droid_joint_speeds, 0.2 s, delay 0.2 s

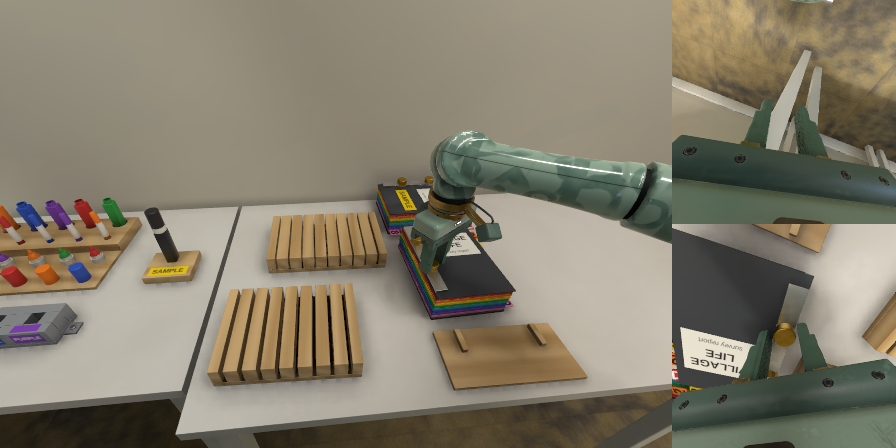R joints 98 51 -92 95 123 -106 53, 526 -285 939, 0 0 -100, -42 91 0, 32. L joints -16 6 -13 119 38 -95 39, 294 149 662, 19 -22 -96, 8 97 -21, 28. Torso joints 287. Base. Head -12 37. Camera 172 -19 1336, 78 -17 -61, -21 -98 0

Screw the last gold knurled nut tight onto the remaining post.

[-0.22, -0.01, 0.33, 0.01, -0.01, -0.24, -1.95, 0.71, 0.00, 0.00, 0.00, 0.00, 0.00, 0.00, 0.00, 0.74, 0.000, 0.000, 0.000, 0.00, 0.00, 0.00]
